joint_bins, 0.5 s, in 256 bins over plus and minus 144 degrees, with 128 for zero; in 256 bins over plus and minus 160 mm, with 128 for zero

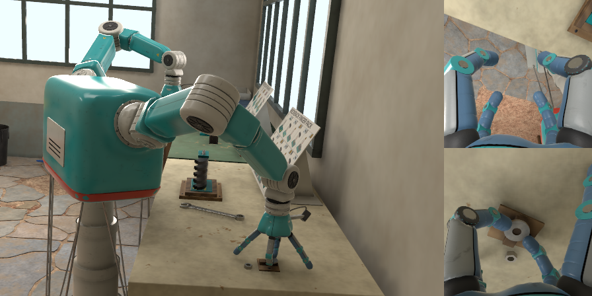R joints 63 117 -96 123 -87 52 -24, 254 -539 14, 1 -1 -100, -76 -65 0, 23, tips 0 -19 111, 89 0 114, 0 17 111, -89 0 114. L joints 125 76 -107 125 -61 75 9, 353 244 210, -1 0 -100, 58 -81 -1, 64, tips 0 39 123, 38 0 123, 0 -39 123, -39 0 123. Torso joints 426. Base. Camera -467 -1390 549, 53 82 -23, 85 -53 8

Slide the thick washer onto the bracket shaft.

130 130 131 130 131 133 127 15 128 128 128 126 128 129 128 128 128 132 128 131 128 128 128 128 128 128 128 129 128 128 128 128 128 128 128 128 128 128 128 128 128 128 128 128
